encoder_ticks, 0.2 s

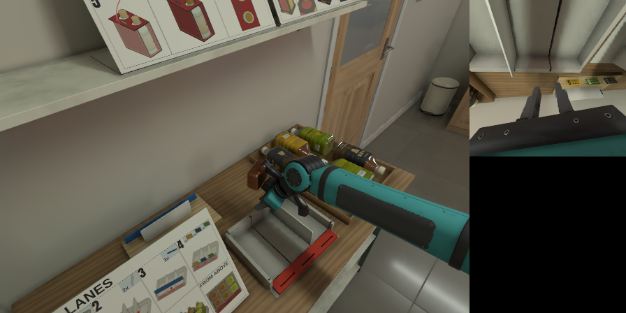R joints 21 -12 113 15 47 -28, 624 -168 141, 56 -1 -83, 1 100 -1, 28. Camera 392 309 769, 43 -65 -63, -86 -50 -7
2284,1911,3339,2223,2581,1730,28

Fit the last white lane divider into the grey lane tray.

2252,1998,3258,2342,2637,1502,28
